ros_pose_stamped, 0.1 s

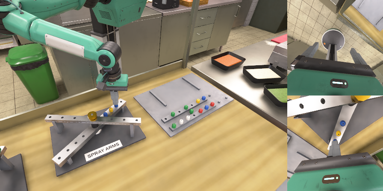R 442 -530 75, 1 0 -100, -85 -53 -1, 0. L 368 29 353, 1 -1 -100, 0 -100 1, 110. Base. Camera 824 -898 549, -42 63 -65, 83 56 1
right_pose: {position: {x: 0.4416, y: -0.5301, z: 0.0754}, orientation: {x: -0.875, y: 0.484, z: -0.006, w: 0.002}}
right_gripper: {position: 0.0000}
left_pose: {position: {x: 0.3685, y: 0.0287, z: 0.3527}, orientation: {x: 1.000, y: 0.000, z: 0.004, w: 0.003}}
left_gripper: {position: 0.1100}
base: {forward: 0.0000, left: 0.0000, turn_left: 0.000}

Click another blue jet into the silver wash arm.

right_pose: {position: {x: 0.4414, y: -0.5288, z: 0.0626}, orientation: {x: -0.875, y: 0.484, z: 0.000, w: 0.004}}
right_gripper: {position: 0.0004}
left_pose: {position: {x: 0.3702, y: 0.0273, z: 0.3530}, orientation: {x: 1.000, y: 0.000, z: 0.003, w: 0.002}}
base: {forward: 0.0003, left: 0.0000, turn_left: 0.001}
